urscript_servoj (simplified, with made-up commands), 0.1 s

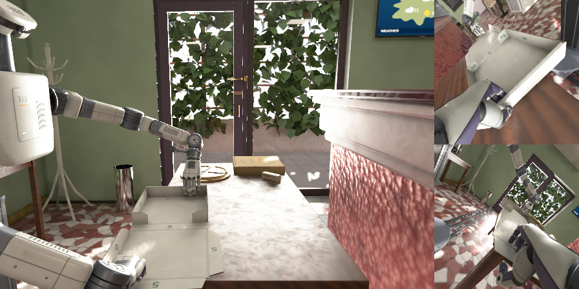R joints 49 53 -78 63 144 -71 -115, 483 -281 809, -3 41 -91, -7 91 41, 28, tips 16 17 107, 16 76 107, 6 44 74, -9 40 66, -21 39 60. L joints 67 46 -86 58 116 -70 -94, 576 326 842, 1 11 -99, 11 99 11, 4, tips 17 -46 119, 21 -66 127, 4 -64 127, -12 -61 122, -27 -58 109. Torso joints 751. Base. Camera 718 -921 1282, -1 98 -18, 100 1 -1
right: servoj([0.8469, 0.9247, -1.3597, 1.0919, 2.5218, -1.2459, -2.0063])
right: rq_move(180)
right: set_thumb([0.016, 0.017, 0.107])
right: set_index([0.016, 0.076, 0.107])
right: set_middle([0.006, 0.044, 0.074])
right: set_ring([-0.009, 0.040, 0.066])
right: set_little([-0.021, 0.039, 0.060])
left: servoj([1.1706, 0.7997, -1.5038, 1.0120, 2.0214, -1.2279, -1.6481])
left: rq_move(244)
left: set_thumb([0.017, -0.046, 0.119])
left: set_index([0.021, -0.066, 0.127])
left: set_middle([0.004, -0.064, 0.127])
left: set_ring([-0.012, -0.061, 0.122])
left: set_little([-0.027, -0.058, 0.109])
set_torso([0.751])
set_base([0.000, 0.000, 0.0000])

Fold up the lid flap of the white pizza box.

right: servoj([0.8688, 0.9296, -1.3824, 1.1887, 2.4498, -1.1563, -1.9224])
right: rq_move(179)
right: set_thumb([0.016, 0.016, 0.106])
right: set_index([0.016, 0.077, 0.108])
right: set_ring([-0.010, 0.040, 0.066])
right: set_little([-0.021, 0.039, 0.059])
left: servoj([1.1709, 0.7970, -1.5059, 1.0099, 2.0180, -1.2261, -1.6454])
left: rq_move(255)
left: set_thumb([0.017, -0.067, 0.107])
left: set_index([0.020, -0.049, 0.121])
left: set_middle([0.005, -0.058, 0.124])
left: set_ring([-0.012, -0.057, 0.120])
left: set_little([-0.027, -0.057, 0.109])
set_base([0.000, 0.000, 0.0001])
